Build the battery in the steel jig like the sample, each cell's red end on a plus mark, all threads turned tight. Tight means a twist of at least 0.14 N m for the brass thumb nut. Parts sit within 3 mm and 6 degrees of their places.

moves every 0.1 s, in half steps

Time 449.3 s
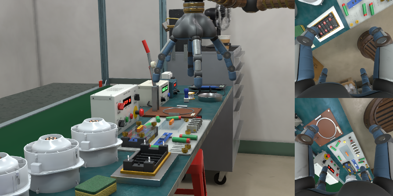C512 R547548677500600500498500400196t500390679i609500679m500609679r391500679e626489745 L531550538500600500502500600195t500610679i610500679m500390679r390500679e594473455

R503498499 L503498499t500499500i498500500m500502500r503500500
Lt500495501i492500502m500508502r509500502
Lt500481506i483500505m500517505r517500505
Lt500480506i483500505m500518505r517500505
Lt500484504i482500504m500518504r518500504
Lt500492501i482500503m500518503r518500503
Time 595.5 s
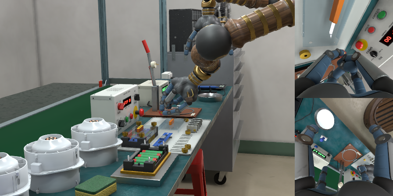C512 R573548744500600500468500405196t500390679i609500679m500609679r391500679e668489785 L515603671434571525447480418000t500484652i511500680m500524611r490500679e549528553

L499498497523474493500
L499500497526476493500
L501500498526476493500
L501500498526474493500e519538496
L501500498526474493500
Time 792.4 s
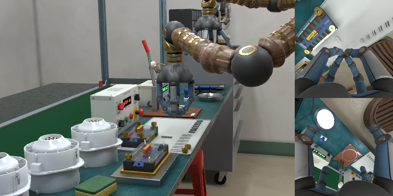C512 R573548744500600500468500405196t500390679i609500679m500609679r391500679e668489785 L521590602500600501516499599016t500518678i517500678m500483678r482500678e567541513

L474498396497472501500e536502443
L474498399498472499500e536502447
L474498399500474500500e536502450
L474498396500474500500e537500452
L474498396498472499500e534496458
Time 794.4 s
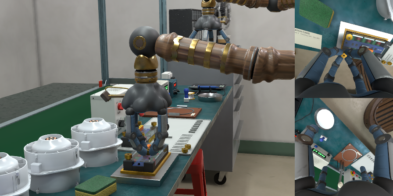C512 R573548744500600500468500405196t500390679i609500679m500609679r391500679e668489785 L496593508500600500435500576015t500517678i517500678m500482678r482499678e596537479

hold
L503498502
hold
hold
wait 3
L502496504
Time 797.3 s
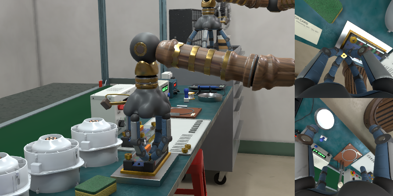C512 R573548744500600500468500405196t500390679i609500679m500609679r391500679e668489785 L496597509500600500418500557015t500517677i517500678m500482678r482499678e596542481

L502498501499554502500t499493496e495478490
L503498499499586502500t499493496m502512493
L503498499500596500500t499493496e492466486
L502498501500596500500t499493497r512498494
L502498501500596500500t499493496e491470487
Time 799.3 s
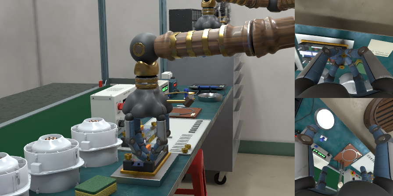C512 R573548744500600500468500405196t500390679i609500679m500609679r391500679e668489785 L496597509500600500550500413015t500517677i517500678m500483678r483499678e593515470

L502498501500592500500t498493497
L502498501500592500500t498493496e492484502
L500498500500592500500t498493496
L500498500502592501500t498493496e492484502
L502498501502592501500t498493496
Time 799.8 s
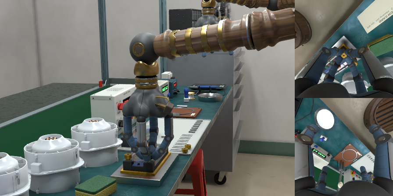C512 R573548744500600500468500405196t500390679i609500679m500609679r391500679e668489785 L496597508500600500472500404015t500517677i517500678m500483678r483499678e592510470

L502498501499594502500t498493496r511499494
L502498501499594502500t498493496i486502492m502511494e492486502
L502498501500592500500t498493497
L502498501500592500500t498493497
L502498501500592500500t498493497e493490503
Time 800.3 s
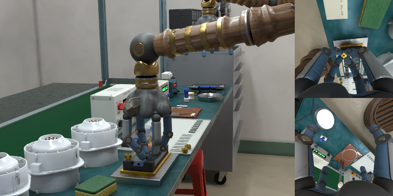C512 R573548744500600500468500405196t500390679i609500679m500609679r391500679e668489785 L496597508500600500407500463015t500517678i517500678m500483678r482499678e591507470

L502498501500592500500t498493496
L502498501500592500500t498493496e493490503
L502498501502564501500t498493496
L502498501500526500500t498493496
Lt498493496
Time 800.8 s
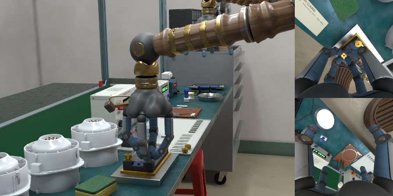C512 R573548744500600500468500405196t500390679i609500679m500609679r391500679e668489785 L496597508500600500404500527015t500517678i517500678m500483678r482499678e591504469

Lt498493496
Lt499494497i488502493m502510495r510499495
L502498501500498500500t499497499i494501497m501505498r505499498
L502498501500494500500t500501500i501500500m500499500r499500500
L502498501500466500500
L502498501500430500500t500502500i501500500m500499500r498500500e503540507
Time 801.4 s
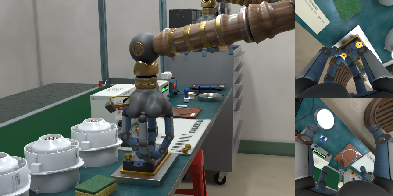C512 R573548744500600500468500405196t500390679i609500679m500609679r391500679e668489785 L496597509501600500401501515018t500519678i519500679m501481679r481499679e591505470

L503500499499412502500t500502499i501500499m500498499r498500499
L504500500499406502500t500504499i503500499m499497499r496500499
L503498502500406500500t500502500r497500500
L502498501500406500500t500502501i504500501m500497501r497501501e496514507
L502498501500406500500t500502501i503500501m500498501r498501501
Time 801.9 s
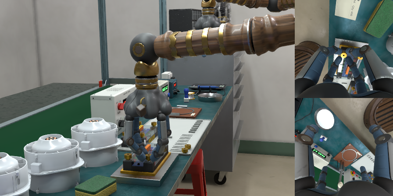C512 R573548744500600500468500405196t500390679i609500679m500609679r391500679e668489785 L496598509500600500420500440025t500522677i521500678m500478678r477499678e593513470

L503498499500408500500t500502501m500498501
L503498499500408500500e497520508
L502498501500406500500i501500500r499500500
L502498501500406500500t500501500e497518508
L502498501500408500500
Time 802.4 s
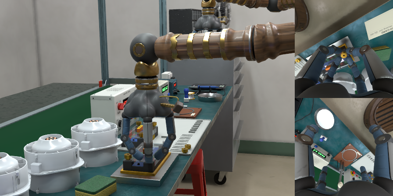C512 R573548744500600500468500405196t500390679i609500679m500609679r391500679e668489785 L496598509500600500508500400029t500524679i524500678m500476679r476500679e594519471

L502498501500408500500
L503498499498406499500e496520510
L503498499498406499500
L502498501500410500500e496516510
L502498501500414500500e497504505
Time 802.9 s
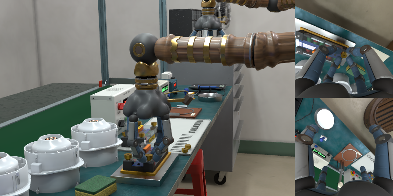C512 R572548744500600500468500405196t500390679i609500679m500609679r391500679e668489785 L496598508500600500583500444029t500525679i524500678m500476679r475500679e595525473

L502498501500416500500
L502498501500414500500e499518509
L502498501500410500500
L503498499499406502500e500524512
L503498502500404500500
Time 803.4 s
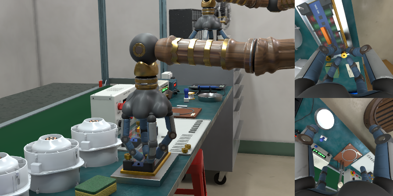C512 R572548744500600500468500405196t500390679i609500679m500609679r391500679e668489785 L496598509500600500596500527029t500525679i524500678m500476679r475500679e595530475

L502496501500404500500
L502500501500404500500e497526517
L502500501500402500500
L503498499498402499500e498528518
L502498501497402501500
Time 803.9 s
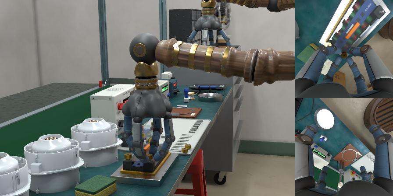C512 R573548744500600500468500405196t500390679i609500679m500609679r391500679e668489785 L496598508501600500534499594029t500525679i524500678m500476679r475500679e596538479

L502496501499402502500e497528519
L503498502500404500500
L503498499500404500500e497530524
L502500501500402500500
L502498501497402501500e496528526
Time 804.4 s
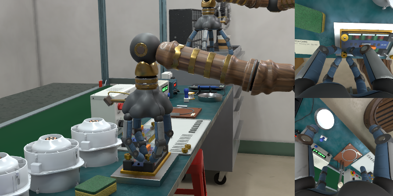C512 R573548744500600500468500405196t500390679i609500679m500609679r391500679e668489785 L496598508500600501443499582030t500525679i524500678m500476679r475500679e596547485

L502500501497410501500
L503502499500446500500
L502508501500482500500
L502504501
hold
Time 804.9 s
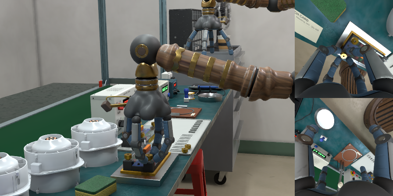C512 R573548744500600500468500405196t500390679i609500679m500609679r391500679e668489785 L496598509500600500413500550029t500524678i524500678m500476679r476499678e596551489

hold
L503498499t500496500i496500500m500505500r504501500
L503494499500504500500
L502492501500508500500i496500500m500505500
L502494501500510500500t500496500i495500500m500505500r504500500
L503496499500520500500m500505500r504500501e495486492
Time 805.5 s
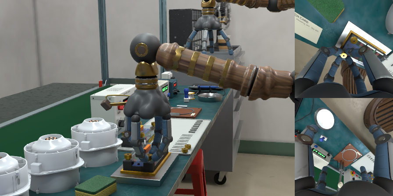C512 R572548744500600500468500405196t500390679i609500679m500609679r391500679e668489785 L496598509500600500415500553021t500520678i521500679m500480679r479500678e596551488

L503498499500536500500t500496500i495500500m500501499r504500500
L502498501500564500500t500501500i499500500m500502499r501500500e496476483
L502498501500588500500t500497498i494500497m500507497r505499497
L503498499500596500500t500494497i489501494m500513494r510500494e497468479
L502498501502598501500t500491495i486501492m501515492r514499492
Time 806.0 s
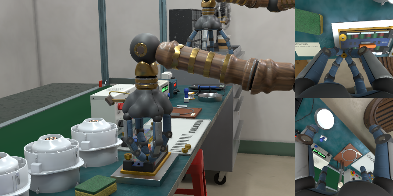C512 R573548744500600500468500405196t500390679i609500679m500609679r391500679e668489785 L496598509500600500458500591017t500519678i518500679m500482679r482500679e596544483

L502498501502596501500r513499493e496468481
L502498501500596500500
L502496501500596500500e494466484
L502496501500596500500i488499493m500513493r512500493
L502496501500596500500e491468487
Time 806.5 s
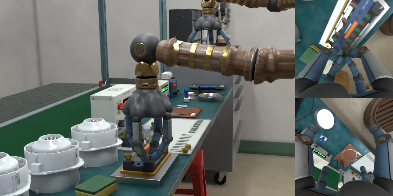C512 R572548744500600500468500405196t500390679i609500679m500609679r391500679e668489785 L496598508500600499549501587015t500518678i517501679m500483679r483500678e596535477

L502496501501596498500
L503496499501596498500e492470490
L503496499502596501500
L503496499502596501500e494472491
L502496501500596500500
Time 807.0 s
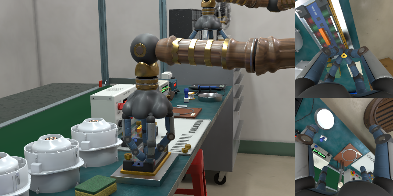C512 R573548744500600500468500405196t500390679i609500679m500609679r391500679e668489785 L496598509500600500600500503015t500518678i517500678m500483679r483500678e595527474

L502498501500596500500
L502496501500596500500e489474495
L502496501500594500500
L503496499500592500500
L503496499500592500500e489476498
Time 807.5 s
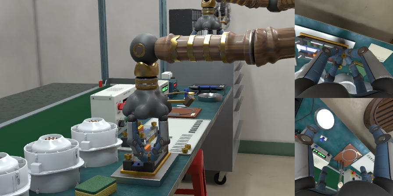C512 R572548744500600500468500405196t500390679i609500679m500609679r391500679e668489785 L496598509500600500563500422015t500518678i517500678m500483679r483500678e594521472

L503496499500592500500
L502496501500592500500i487499493m499513493r511501494
L502496501500592500500e491478499
L503496499499592502500
L503496499499592502500
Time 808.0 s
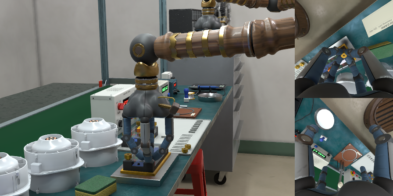C512 R573548744500600500468500405196t500390679i609500679m500609679r391500679e668489785 L496598509500600500479500402015t500518678i517500678m500483679r483501678e593515470

L503496499500592500500e490480501
L502496501500592500500e486462500
L502496501500592500500
L503496499500592500500e492482502
L502496501500592500500
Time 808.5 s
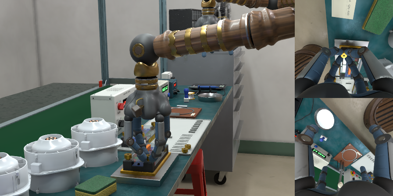C512 R573548744500600500468500405196t500390679i609500679m500609679r391500679e668489785 L496598509501600500410500456015t500518678i517500678m500483679r483501678e592508470

L502496501500592500500e492482502
L502496501502592501500e490472501
L502496501502568501500
L502496501499528502500
hold
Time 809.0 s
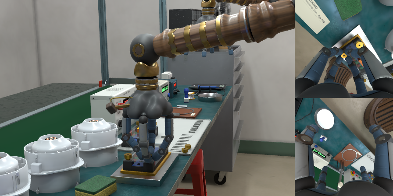C512 R572548744500600500468500405196t500390679i609500679m500609679r391500679e668489785 L496598508500600500402500521015t500518678i517500678m500483679r483501678e591504469

L502496501500500500500
hold
Li488500494m501512493r511500494
L502496501500498500500t500497498i494500497m500506497r505500497
L502496501500494500500t500501500i500499500m499500500r499500500
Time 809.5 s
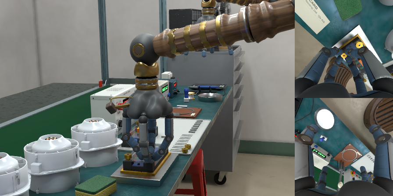C512 R572548744500600500468500405196t500390679i609500679m500609679r391500679e668489785 L496598509500600500402500520015t500518678i517500678m500483679r482501678e591504469

L502496501500470500500i501500500m500499500e495500504
L502496501500434500500t500502500i502500500m500499500r499500500e502524504
L502496501499414502500t500502500m500498500r498500500e506546506
L503498499499408502500t500504500i503500499m500497499r497500500
L503498499500408500500i504500499m499496499r496500500
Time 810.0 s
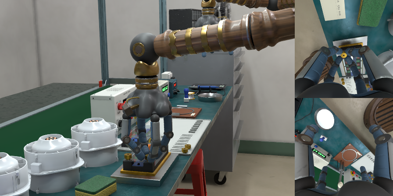C512 R572548744500600500468500405196t500390679i609500679m500609679r391500679e668489785 L496597509500600500408500460022t500521678i520500679m500480679r480500678e592511470

L503500499500408500500t500501500e497512505
L502498501500408500500t500501500m500496500
L502496501500408500500i502500501r498500500
L502498501500408500500t500502501e498516506
L503498499500408500500
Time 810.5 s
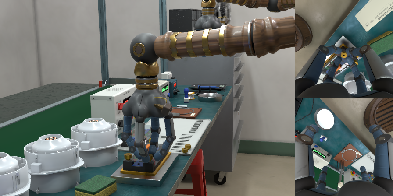C512 R573548744500600500468500405196t500390679i609500679m500609679r391500679e668489785 L496598509500600500466500406028t500523678i524500678m500475678r476500678e593515470

L502498501500408500500
L503500502500408500500e496522510
L502498501498408499500
L502496501500408500500e496520510
L502498501500408500500
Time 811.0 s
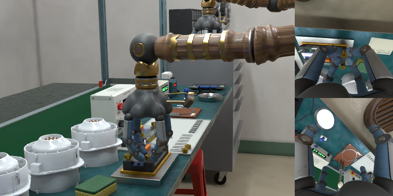C512 R573548744500600500468500405196t500390679i609500679m500609679r391500679e668489785 L496598509500600500552500415030t500525679i524500679m500475679r476500678e594521472

L503498499500408500500e496518510
L503500502500406500500
L503496499500406500500e497516508
L502498501500410500500e494506506
L502498501500414500500
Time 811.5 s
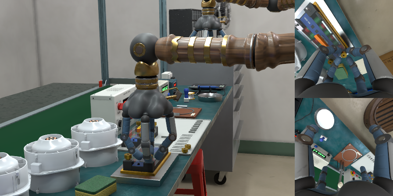C512 R573548744500600500468500405196t500390679i609500679m500609679r391500679e668489785 L496598508500600500600500497030t500525679i524500679m500475679r476500678e595525473

L502498501500412500500e498520511
L503498499500406500500
L503498499500404500500e499524513
L502498501499404502500
L502498501500404500500e498526515
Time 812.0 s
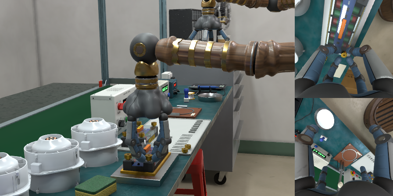C512 R573548744500600500468500405196t500390679i609500679m500609679r391500679e668489785 L496598508500600500564500577030t500525679i524500679m500475679r476500678e596532476

L502498501500404500500
L502498501498404499500
L503498502498404499500e497528519
L502498501499404502500
L502498501499404502500e497528519
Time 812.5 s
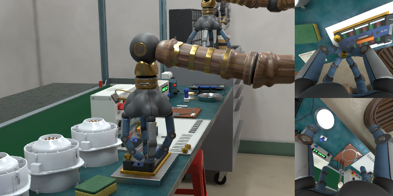C512 R572548744500600500468500405196t500390679i609500679m500609679r391500679e668489785 L496597508500600500476500597030t500525679i524500679m500475679r476500678e596541480

L503500502500404500500
L503498499500402500500e496530526
L503498499500412500500
L502498501498450499500
hold
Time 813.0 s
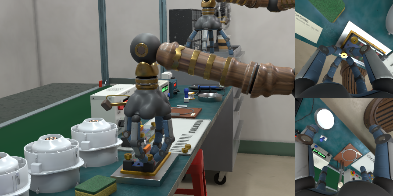C512 R573548744500600500468500405196t500390679i609500679m500609679r391500679e668489785 L496598509500600501414500551030t500525679i524500679m500475679r476500678e596548486

hold
hold
Lt500496500i497500500m500503500r503500500
L503498499499504502500t500495500i496500500m500504500r504500500
L503498499499506502500t500495500i495500500m500504500
